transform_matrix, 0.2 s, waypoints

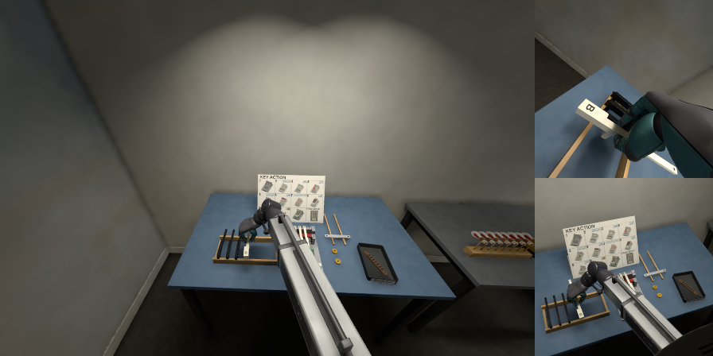R 597 284 136, 0 0 -100, 1 100 0, 8, tips 15 35 122, 24 58 122, 7 59 122, -8 29 70, -16 30 61. Base. Camera 43 175 872, 83 2 -56, 3 -100 0
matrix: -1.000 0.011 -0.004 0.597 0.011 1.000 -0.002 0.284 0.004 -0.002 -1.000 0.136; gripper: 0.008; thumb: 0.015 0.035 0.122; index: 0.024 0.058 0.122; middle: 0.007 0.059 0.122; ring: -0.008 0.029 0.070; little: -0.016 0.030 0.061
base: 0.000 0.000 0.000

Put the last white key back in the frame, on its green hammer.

matrix: -1.000 0.019 -0.006 0.595 0.019 1.000 0.005 0.241 0.006 0.005 -1.000 0.152; gripper: 0.000; thumb: 0.016 0.047 0.117; index: 0.023 0.052 0.120; middle: 0.006 0.054 0.120; ring: -0.008 0.029 0.069; little: -0.015 0.030 0.063
